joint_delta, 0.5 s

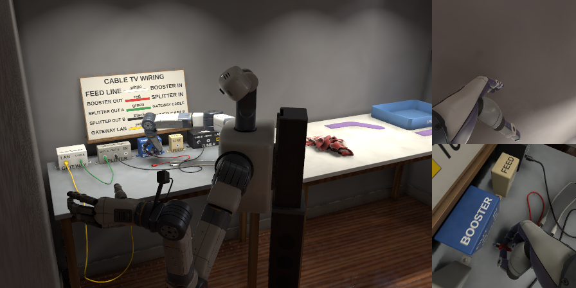R joints 73 60 -75 66 -115 88 -17, 611 -565 33, 57 -1 -82, -72 -48 -50, 1, tips 17 34 106, 19 57 108, 6 45 64, -10 43 57, -21 41 52. L joints 19 36 71 124 78 -90 69, 370 502 385, 75 -66 1, -66 -75 -9, 96, tips 15 12 123, 21 -106 124, 4 -106 125, -13 -107 122, -28 -104 102. Torso joints 588. Base. Camera -66 1326 849, 15 -92 -36, -99 -16 0

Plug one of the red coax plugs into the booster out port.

R497496493506463491564499t501503499i501495498m500500500r500500500l500500500
